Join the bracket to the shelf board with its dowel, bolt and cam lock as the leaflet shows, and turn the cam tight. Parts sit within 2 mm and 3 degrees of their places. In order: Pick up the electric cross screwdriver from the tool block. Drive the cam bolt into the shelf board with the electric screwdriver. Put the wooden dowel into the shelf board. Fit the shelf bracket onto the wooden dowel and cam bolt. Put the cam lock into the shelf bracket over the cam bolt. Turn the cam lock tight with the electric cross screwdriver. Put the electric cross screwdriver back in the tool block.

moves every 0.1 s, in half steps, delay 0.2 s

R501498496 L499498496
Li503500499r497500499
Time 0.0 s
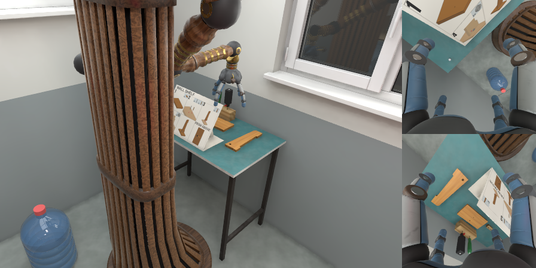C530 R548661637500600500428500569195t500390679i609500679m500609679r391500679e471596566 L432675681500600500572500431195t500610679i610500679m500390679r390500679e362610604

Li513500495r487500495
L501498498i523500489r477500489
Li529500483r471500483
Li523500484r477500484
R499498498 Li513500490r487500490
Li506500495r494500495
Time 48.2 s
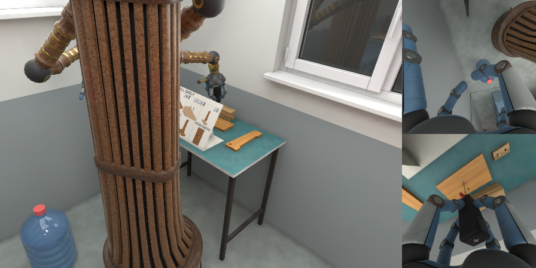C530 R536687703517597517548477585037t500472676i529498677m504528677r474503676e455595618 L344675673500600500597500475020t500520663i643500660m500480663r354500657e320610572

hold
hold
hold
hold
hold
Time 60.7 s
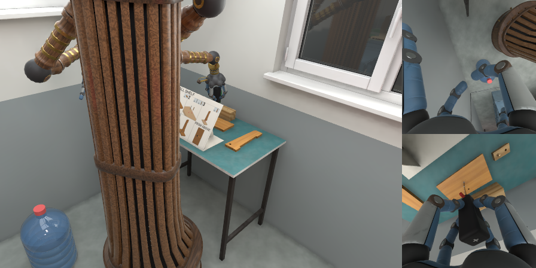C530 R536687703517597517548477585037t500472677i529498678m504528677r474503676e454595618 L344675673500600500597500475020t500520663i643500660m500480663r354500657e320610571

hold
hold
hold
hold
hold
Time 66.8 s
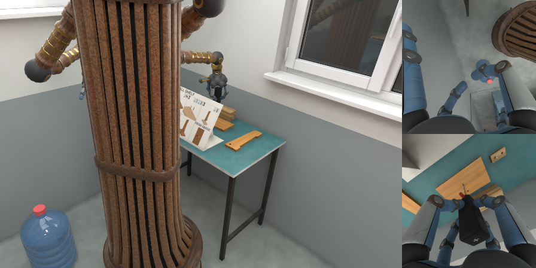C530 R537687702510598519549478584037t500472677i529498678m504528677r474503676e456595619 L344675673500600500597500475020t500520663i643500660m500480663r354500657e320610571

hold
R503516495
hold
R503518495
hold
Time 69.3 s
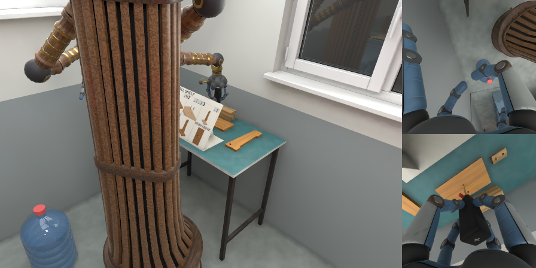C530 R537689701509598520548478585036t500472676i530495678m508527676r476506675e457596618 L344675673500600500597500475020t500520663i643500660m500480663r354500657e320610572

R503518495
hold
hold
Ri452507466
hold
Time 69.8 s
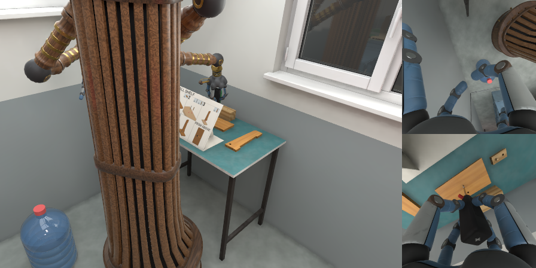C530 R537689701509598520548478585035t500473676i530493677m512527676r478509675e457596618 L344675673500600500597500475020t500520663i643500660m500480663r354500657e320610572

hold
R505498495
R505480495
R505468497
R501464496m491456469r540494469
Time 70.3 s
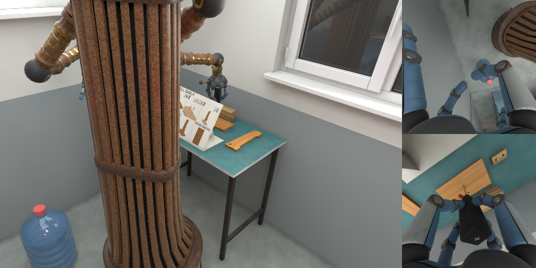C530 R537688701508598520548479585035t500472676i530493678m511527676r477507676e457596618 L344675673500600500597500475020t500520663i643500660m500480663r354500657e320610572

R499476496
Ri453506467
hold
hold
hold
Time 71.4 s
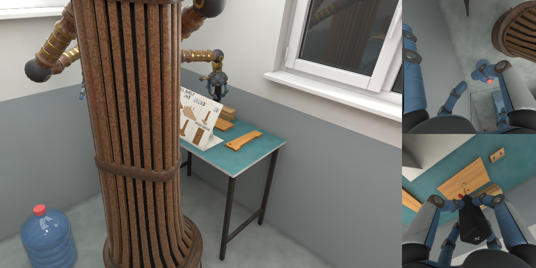C530 R537683701510598519549479584035t500472676i530493678m511527676r477507676e455595619 L344675673500600500597500475020t500520663i643500660m500480663r354500657e320610571

hold
R498478498500498502500 L500480498
R494460501498496502500e493478515 L498462498
R470460514493494503500 L499446496
R441468528487490505500i453504467m492457469r540496469 L501438496e470474516
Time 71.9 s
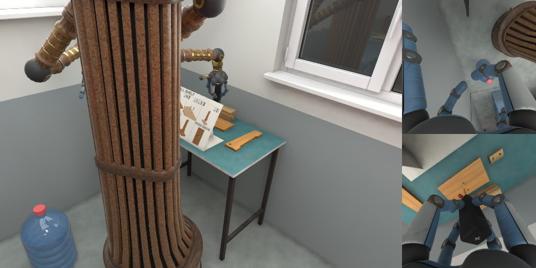C530 R537681701509598519549479585035t500472676i530493678m511527676r477508675e455594619 L344672673500600500597500475020t500520663i643500660m500480663r354500657e320610571

R414472536482486506500 L502448498e461464518
R401472540480484508500 L502468498e470472516
R410476535482486506500 L503486497500500500500e486486509
R430482530489490506500 L503494497
R454488521495494505500
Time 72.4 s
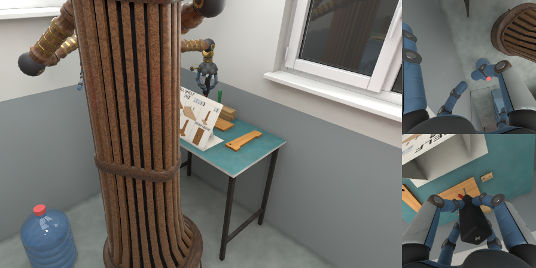C530 R516673710502600505539495592035t500472676i530492678m512527676r478508675e452585625 L344660673500600500597500475020t500520663i643500660m500480663r354500657e313603574

R475494513497496503500
R489496506
hold
hold
hold
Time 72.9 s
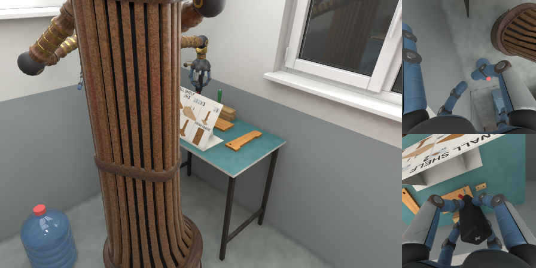C530 R507671715500600500535500594035t500472676i530492678m512527676r478508675e452581628 L344660673500600500597500475020t500520663i643500660m500480663r354500657e312603574

R501496496 B500500497
B499500491
B498500483
B498500477
B498500471
B497500464
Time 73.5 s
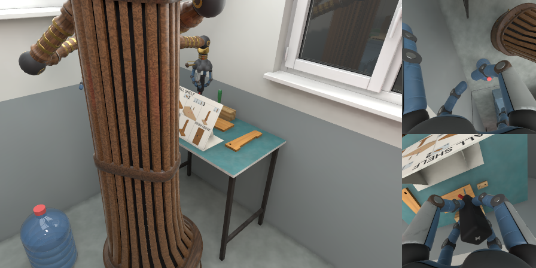C530 R511671713500600500537500593035t500472676i530492678m512527676r478508675e454581627 L348660675500600500596500472020t500520663i643500660m500480663r354500657e313603577

B497499457
Rt499530481i452503466m493457469r540496468 B496499452
B496500447
B495500442
Rt499530481m491457470r538496470 B495500437
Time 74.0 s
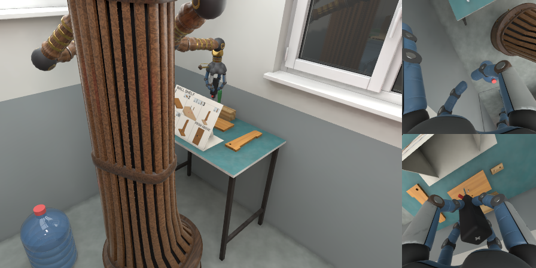C530 R535671700500600500551500586035t500472676i530492678m512526676r478508675e466581624 L368660687500600500591500458020t500520663i643500660m500480663r354500657e319603595

B494500433
B494499429
B494499426
Rt499530481i451505465m489458470r537495471 B494500423
B494500420
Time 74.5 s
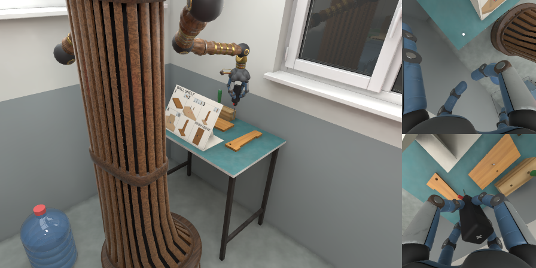C530 R569671671500600500570500571034t500472676i531491678m514526676r479509674e484581614 L404660699500600500578500437020t500520663i643500660m500480663r354500657e334603622

B494499419
B493500418
B493500417
B493500417
Ri451506465r537494472 B493499418
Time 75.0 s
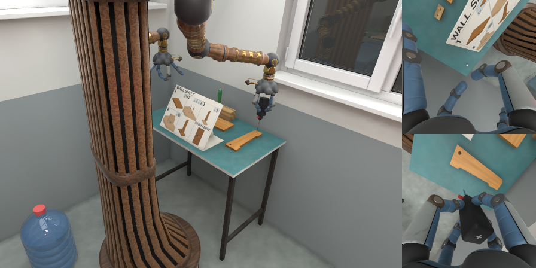C530 R601671624500600500589500546034t500472676i531491678m514526676r479509674e502581596 L452660701500600500555500417020t500520663i643500660m500480663r354500657e362603649

B493499419
B494500421
B494500423
B494500425
B494500429
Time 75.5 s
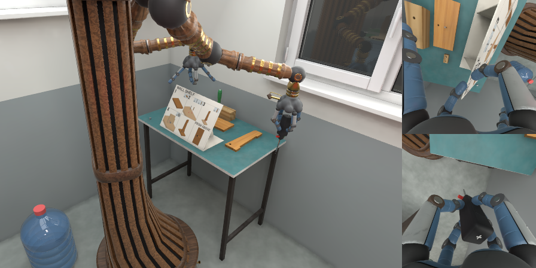C530 R616671568500600500599500517034t500472676i531491678m514526676r479509674e514581572 L499660688500600500526500404020t500520663i643500660m500480663r354500657e398603667

B494499433
B495499437
Rm488458471r537493472 B495500441
B496500446
B496500452
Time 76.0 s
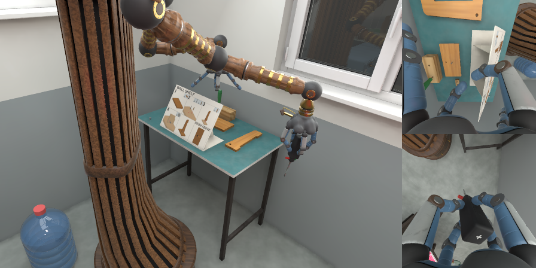C530 R615671519500600500599500490034t500472676i531491678m514526676r479509674e518581550 L534660666500600500500500400020t500520663i643500660m500480663r354500657e431603672

B496500458
B497500463
B498499470
B498499477
B499500483
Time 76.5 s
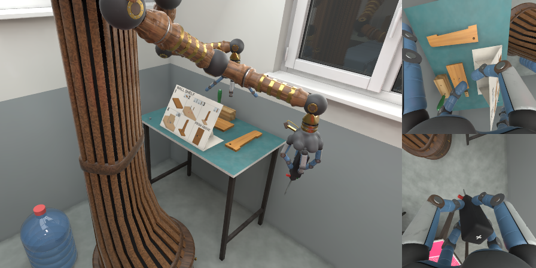C530 R608671488500600500596500472034t500472676i531491678m513526676r479509674e517581536 L554660646500600500482500402020t500520663i643500660m500480663r354500657e453603671

Ri451507464 B499500489
hold
hold
hold
hold
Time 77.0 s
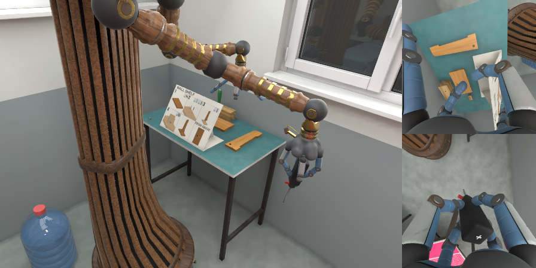C530 R604671477500600500594500467034t500472676i531492678m513526676r479509674e516581531 L560660639500600500476500403020t500520663i643500660m500480663r354500657e460603670

hold
L499498514t500503500m500497500
L498498536499504498500
L496504567494508492500
L490512592491512488500
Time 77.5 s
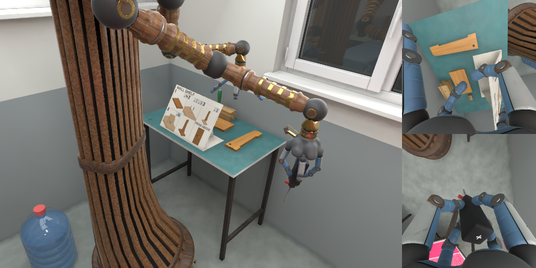C530 R604671478500600500594500467034t500472676i531492678m513526676r479509674e516581531 L560660641500600500476500403021t500521663i643500660m500480663r354500657e460602670

L481524606488516483500e434476509
L470540608486518480500e428480501
Rm488458471r537492473 L459554603485522476500
L453566594484524474500
L450572591486522472500
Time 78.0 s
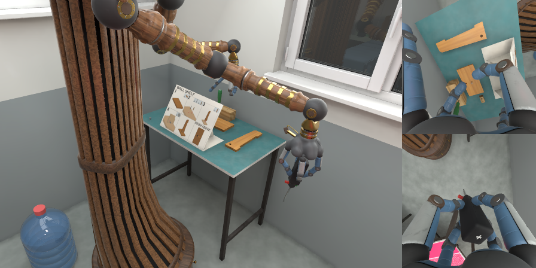C530 R604671478500600500594500467034t500472676i531492678m513526676r479509674e516581531 L557666665511599490464494407026t500523663i643500660m500478663r354500657e444597672

L450574589487522470500
L449576587488522471500
L451576585492518473500
L457576578493514478500
L463576561496512481500
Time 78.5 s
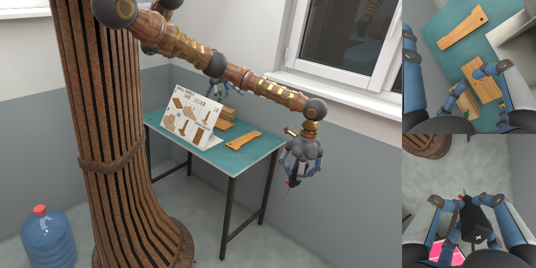C530 R604671478500600500594500467034t500472676i531492678m513526676r479509675e516581531 L545686690531590471442494419026t500523663i643500660m500478663r354500657e432599666

L475570537499508487500
L489560514499504494500
L495544503502502499500
L497528497
L497512497
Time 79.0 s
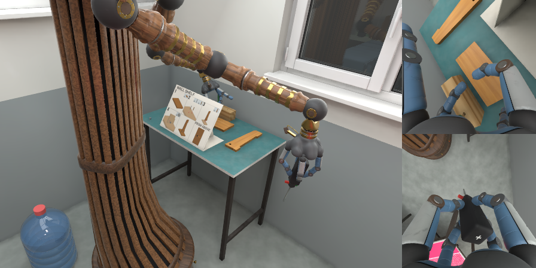C530 R604671478500600500594500467034t500472676i531492678m513526676r479509675e516581531 L538706705542582462433499426026t500523663i643500660m500478663r354500657e441604664

hold
L498496500
hold
hold
hold
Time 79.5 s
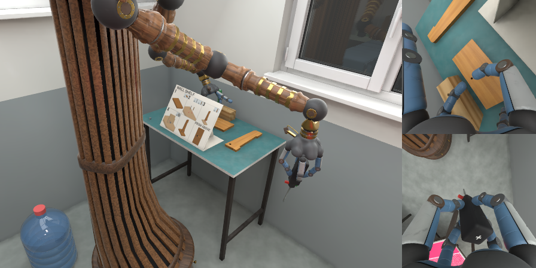C530 R604671478500600500594500467034t500472676i531492678m513526676r479509675e516581531 L538710705541583463433500426026t500523663i643500660m500478663r354500657e443605664

hold
Rt500531480i450507463m488458471 L499496498
hold
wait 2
L496510499
L496522501
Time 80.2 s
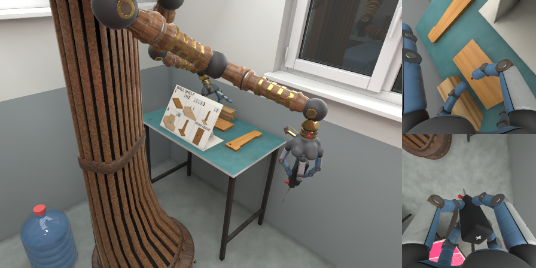C530 R604671478500600500594500467034t500472676i531492678m513526676r479509675e516581531 L538710705541583463433500426026t500523663i643500660m500478663r354500657e443605664

L498522500
L498520500500500498500
L497518497
L499516494500500500500
L509508488
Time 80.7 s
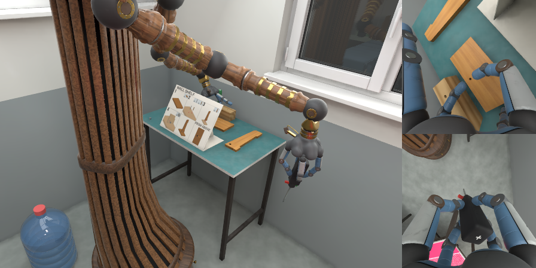C530 R604671478500600500594500467034t500472676i531492678m513526676r479509675e516581531 L538715705542583463433500426026t500523663i643500660m500478663r354500657e446606664

L516502483
L519498480
L520498478
L520498478r502500502
L517498479
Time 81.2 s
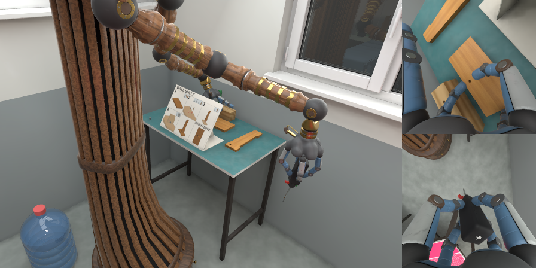C530 R604671478500600500594500467034t500472676i531492678m513526676r479509675e516581531 L541718702541583463433500426026t500523663i643500660m500478663r352500656e449608663

L515496479r502500502
L512496482r501500500
L507498489r500500499
Lr501500500
hold
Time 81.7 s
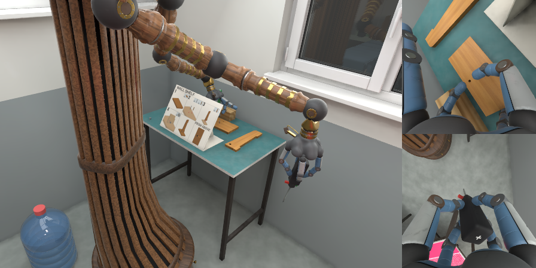C530 R604671478500600500594500467034t500472676i531492678m513526676r479509675e516581531 L546718697541583463433500426026t500523663i643500660m500478663r353500657e449609662

hold
L496480501t500502500m500498500
L493464504r497500497
L491462504m500498500r495500495
L494470499r495500495
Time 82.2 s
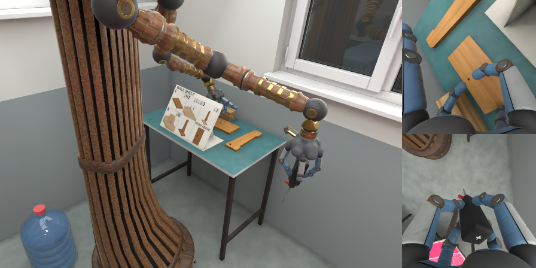C530 R604671478500600500594500467034t500472676i531492678m513526676r479509675e516581531 L547716697542583463433500426026t500523663i643500660m500477663r358500661e448609662

L496482499r495500496
hold
hold
Lr496500497
L496496499t500497500i503500497m500503500r498500498
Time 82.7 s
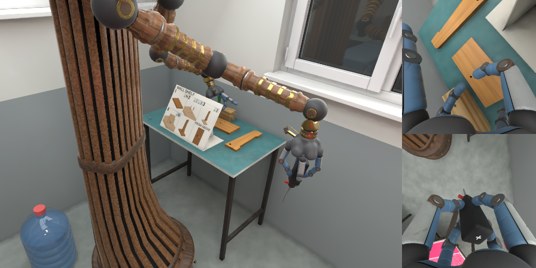C530 R604671478500600500594500467034t500472676i531492678m513526676r479509675e516581531 L546710698542583463433500426030t500525663i643500660m500475663r357500661e444607662

L484492507502502500500t500495500m500505500
L469488517505504503500t500499500m500501500
L442488536515510508500t500495496i501500499m500509494r503500502
L420492551523514514500t500499500i503500497m500502500r500500499
L412502557530520520500t500495497i502500498m500508495r502500502
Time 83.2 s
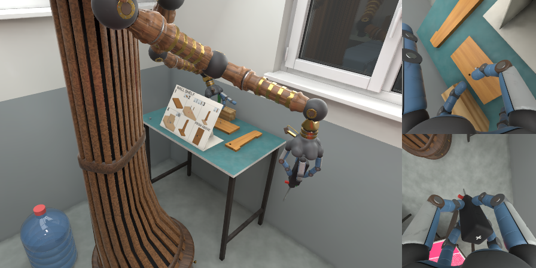C530 R604671478500600500594500467034t500472676i531492678m513526676r479509675e516581531 L543709700540584464432501427023t500521663i643500660m500479663r354500658e443606663

L410512557533524524500t500491495i499500501m500513491r505500504
L413518555533526526500t500501502i505500496m500498502r499500499
L415520554531526526500i505500496e491464529
L422514551527522523500r495500496
Ri450506462r537493473 L431512549522518520500
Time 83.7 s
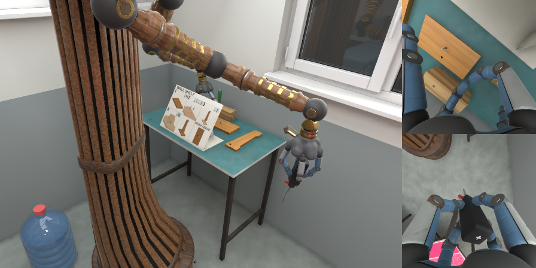C530 R604671478500600500594500467034t500472676i531492678m513526676r479509675e516581531 L519712716518597483418506443004t500514658i641500662m500490656r359500661e434597668

L453528532515512516500m500498501
L478546513508508510500
L491544502505504505500
L496528499
L498512500
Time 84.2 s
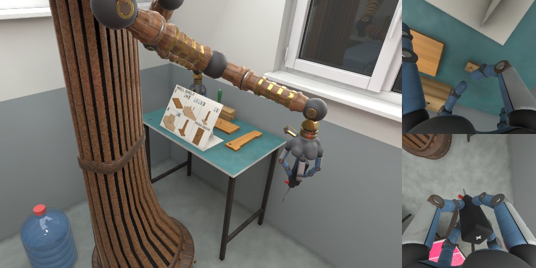C530 R604671478500600500594500467034t500472676i531492678m513526676r479509675e516581531 L504720728501600499410501457020t500520663i646500658m500481663r354500657e435594672

hold
hold
hold
L497512497
L495526497
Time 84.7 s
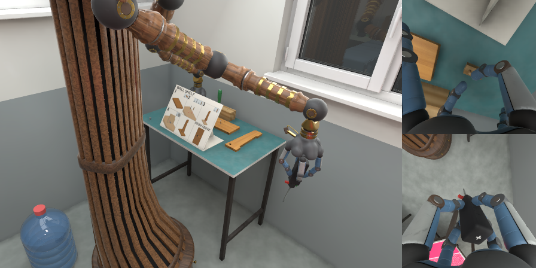C530 R604671478500600500594500467034t500472676i531492678m513526676r479509675e516581531 L504724728500600500410500457020t500520663i646500658m500480663r354500657e437595671

L497528497
L496524499
L497520497
L499516498
L498508500
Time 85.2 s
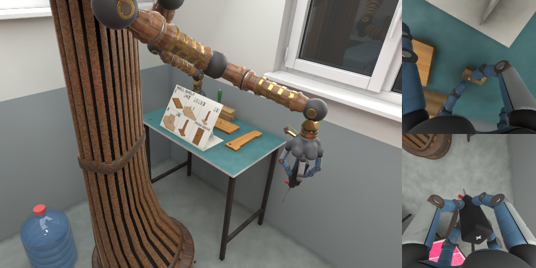C530 R604671478500600500594500467034t500472676i531492678m513526676r479509675e516581531 L503731728500600500410500457020t500520663i646500658m500480663r354500657e441598670

hold
hold
hold
hold
L496500499
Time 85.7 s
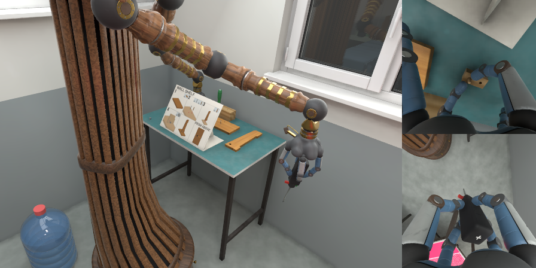C530 R604671478500600500594500467034t500472676i531492678m513526676r479509675e516581531 L503733728500600500410500457019t500520663i646500658m500480663r354500657e443599670

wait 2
Lt500498500m500502500
Lt500495500m500505500
hold
Lt500496501m500504501
Lt500496501m500504501
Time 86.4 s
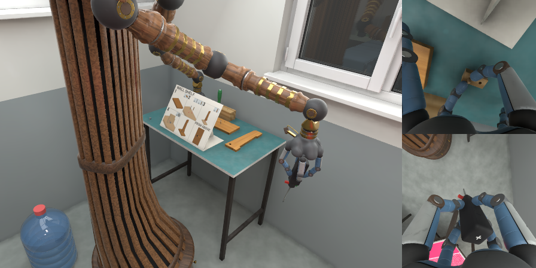C530 R604671478500600500594500467034t500472676i531492678m513526676r479509675e516581531 L503733728500600500410500457013t500516662i646500658m500483662r354500657e443599670

Lt500496501m500504501
Rt501531480i450506461m489459472 Lt500495500m500505500
Lt500499499m500502498r501500501
Lt500498497i497500502m500505496r505500504
Lt500496495i493500506m500507493r507500506
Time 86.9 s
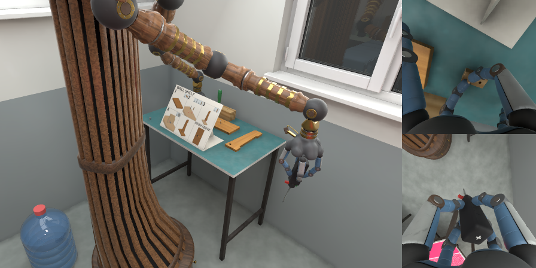C530 R604671478500600500594500467034t500472676i531492678m513526676r479509675e516581531 L503733728500600500410500457004t500511664i646500658m500488664r354500657e443599670

Li492500506r508500506
Lt500496497i492500506m500507495r508500506
Lt500496498i492500506m500507496r508500506
Li492500505r508500505
Li492500505r508500505
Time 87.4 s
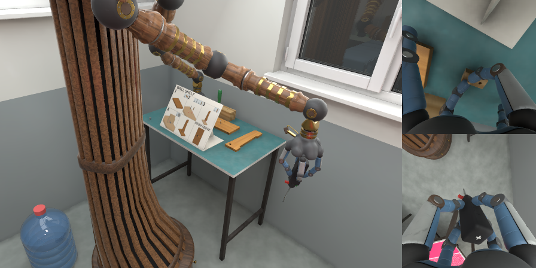C530 R604671478500600500594500467034t500472676i531492678m513526676r479509675e516581531 L503733728500600500410500457003t500511661i636500665m500488661r364500665e443599670

Li492500505r508500505
Li492500505r508500505
Li491500505r509500505
Li492500504r509500504
hold
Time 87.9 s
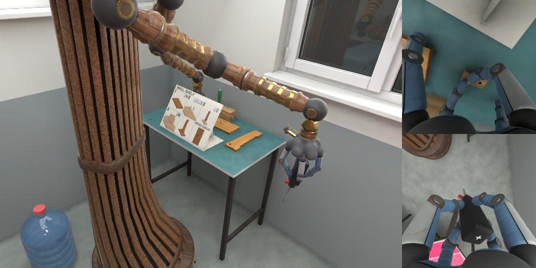C530 R604671478500600500594500467034t500472676i531492678m513526676r479509675e516581531 L503733728500600500410500457003t500511662i624500673m500488662r376500673e443599670

Li495500502r504500502
L499496498
L499480498
L497458497500496500500
L500430492500486500500
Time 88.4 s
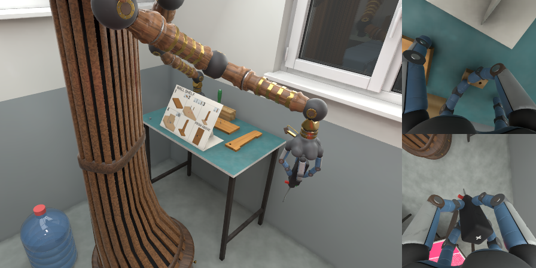C530 R604671478500600500594500467034t500472676i531492678m513526676r479509675e516581531 L503733728500600500410500457003t500511662i616500677m500488662r384500677e443599670

L507414481500474500500
L529424466500456500500
L557450450498440500500
L576472448498428500500
L585484454498424500500
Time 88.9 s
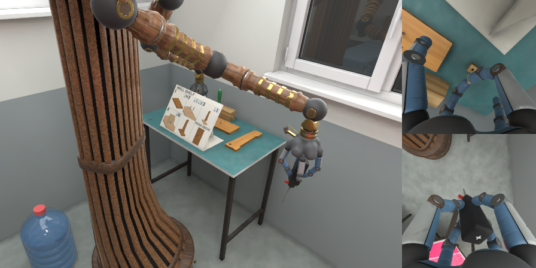C530 R604671478500600500594500467034t500472676i531492678m513526676r479509675e516581531 L508715722500600501424501435003t500511662i616500677m500488662r384500677e431594670

L586490459498422500500
L583492462500422500500
L583492462500424500500e566536483
L587496461500424498500e572532482
L591508464502430499500
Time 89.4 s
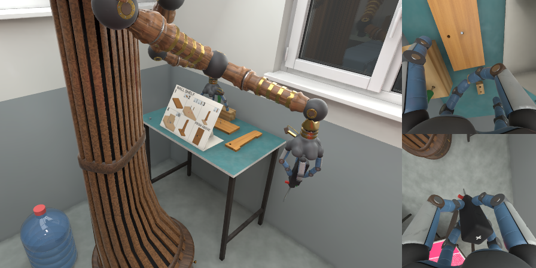C530 R604671478500600500594500467034t500472676i531492678m513526676r479509675e516581531 L531711711500600500488500401003t500511662i616500677m500488662r384500677e442605664

L586524467502440500500
L560546479502460500500
L529562492502478499500
L507552497
L498532500
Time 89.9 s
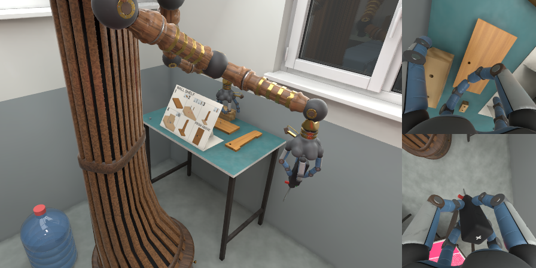C530 R604672478500600500594500467034t500472676i531492678m513526676r479509675e516581531 L552719703499600499541500409003t500511662i616500677m500488662r384500677e463612659

L494512501
Rt501530480i449506460r536493474
hold
hold
L501508496498500500500
